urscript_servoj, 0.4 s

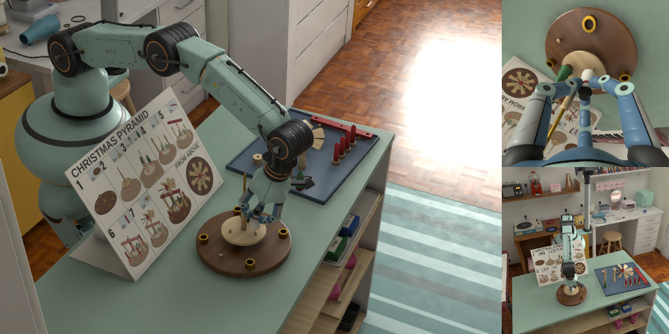R joints 15 61 46 1 87 67, 573 -153 116, -32 7 -94, 13 -98 -12, 14, tips 0 -13 146, 13 7 146, -15 8 146. Torso joints 299. Base. Camera 1081 -1228 1114, -36 73 -59, 90 44 0
servoj([0.2533, 1.0574, 0.8042, 0.0177, 1.5125, 1.1623])
rq_move(230)
set_thumb([0.000, -0.013, 0.146])
set_index([0.013, 0.007, 0.146])
set_middle([-0.015, 0.008, 0.146])
set_torso([0.299])
set_base([0.000, 0.000, 0.0000])

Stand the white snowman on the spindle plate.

servoj([0.2439, 0.9237, 1.0994, -0.0124, 1.1961, 1.1784])
rq_move(255)
set_thumb([0.000, -0.006, 0.142])
set_index([0.005, 0.003, 0.141])
set_middle([-0.004, 0.000, 0.140])
